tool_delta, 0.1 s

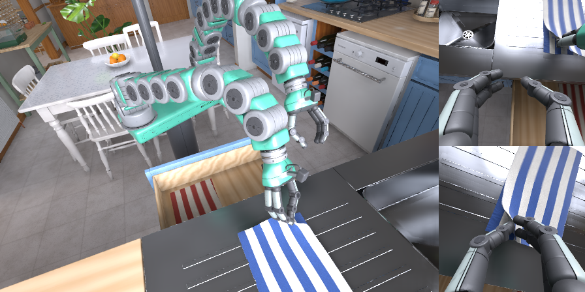R 104 531 335, 17 87 -47, -77 -18 -61, 0, tips 0 -3 146, 12 10 148, -12 12 145. L 204 463 525, 20 79 -58, -94 0 -33, 30, tips 0 24 145, 12 -23 147, -12 -23 147. Camera 1495, -8 65 76, 99 13 0

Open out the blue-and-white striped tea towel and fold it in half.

R504505490500500500500t500527482i500475488m500486494 L500500500500500500501t500500500i500500500m500500500
